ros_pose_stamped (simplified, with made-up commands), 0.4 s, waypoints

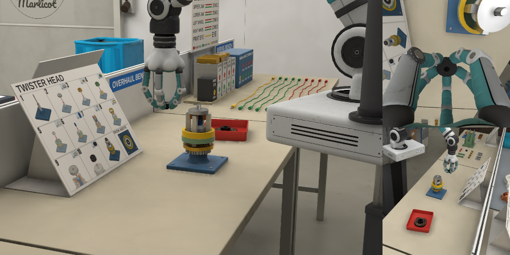R 554 126 191, 1 0 -100, -90 44 -1, 27, tips 0 -22 145, 22 -7 146, 13 19 146, -11 17 145, -20 -7 145. Camera -504 1169 490, 66 -71 -24, -73 -68 1
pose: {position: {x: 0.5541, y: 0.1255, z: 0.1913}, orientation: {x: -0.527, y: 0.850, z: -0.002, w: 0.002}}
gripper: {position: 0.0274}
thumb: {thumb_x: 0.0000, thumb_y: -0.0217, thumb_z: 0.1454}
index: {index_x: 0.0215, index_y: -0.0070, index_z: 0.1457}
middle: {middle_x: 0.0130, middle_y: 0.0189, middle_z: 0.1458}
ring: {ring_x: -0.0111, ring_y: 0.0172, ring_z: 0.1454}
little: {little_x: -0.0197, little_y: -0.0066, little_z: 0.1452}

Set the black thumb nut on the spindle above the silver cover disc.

pose: {position: {x: 0.5339, y: 0.0467, z: 0.2067}, orientation: {x: -0.606, y: 0.796, z: -0.002, w: -0.001}}
gripper: {position: 0.0128}
thumb: {thumb_x: 0.0000, thumb_y: 0.0014, thumb_z: 0.1314}
index: {index_x: -0.0116, index_y: 0.0038, index_z: 0.1214}
middle: {middle_x: -0.0052, middle_y: -0.0110, middle_z: 0.1218}
ring: {ring_x: 0.0078, ring_y: -0.0107, ring_z: 0.1219}
little: {little_x: 0.0103, little_y: 0.0053, little_z: 0.1232}
